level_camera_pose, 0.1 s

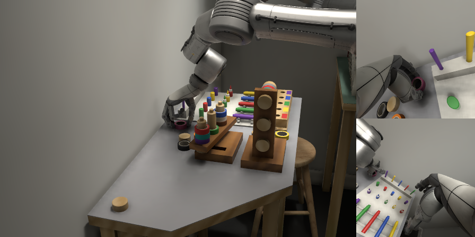R 207 313 1341, 0 100 0, -95 0 32, 104, tips 9 -10 133, 25 112 135, 7 113 135, -11 113 131. L -21 546 1145, 0 100 0, 100 0 2, 36, tips 14 -24 134, 25 -77 135, 7 -76 135, -11 -43 71. Base. Camera 558, -2 42 91, 100 5 0
R552578585500600500405500532104t500500500i500500500m500500500r500500500 L495637536500600500600500502036t500500500i500500500m500500500r500500500 B500500500

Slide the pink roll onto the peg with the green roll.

L495635536500600500600500502020t501486497i499506499m500506498r500500497
